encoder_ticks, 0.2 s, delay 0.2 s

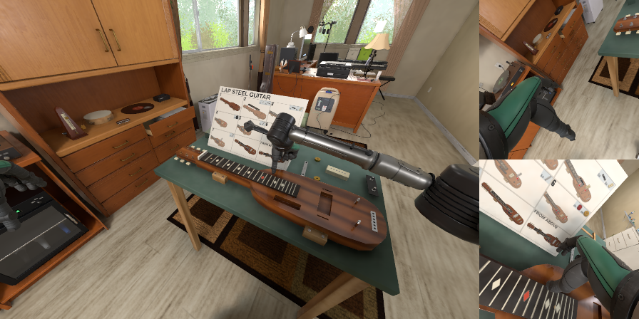R joints 84 33 -79 90 41 -91 85, 614 -145 905, 1 0 -100, 85 -52 0, 68, tips 15 5 125, 24 88 125, 6 88 125, -10 40 66, -21 39 60. L joints 113 116 -89 135 68 -79 47, 365 452 1008, 1 -1 -100, -88 -47 0, 96, tips 15 12 123, 21 -106 124, 4 -106 125, -13 -107 122, -28 -104 102. Torso joints 226. Base. Head 0 30. Camera 155 0 1289, 78 0 -62, 0 -100 0
3007,2425,1155,3072,2515,1017,3020,68,15,5,125,24,88,125,6,88,125,-10,40,66,-21,39,60,3338,3363,1031,3582,2827,1153,2588,96,15,12,123,21,-106,124,4,-106,125,-13,-107,122,-28,-104,102,226,0,0,2048,2048,2390

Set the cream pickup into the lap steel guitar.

2992,2559,1176,3080,2531,1084,2945,68,15,4,125,24,88,125,6,88,125,-10,40,66,-21,39,60,3337,3362,1030,3582,2826,1154,2589,96,15,12,123,21,-106,124,4,-106,125,-13,-107,122,-28,-104,102,227,0,0,2048,2047,2390
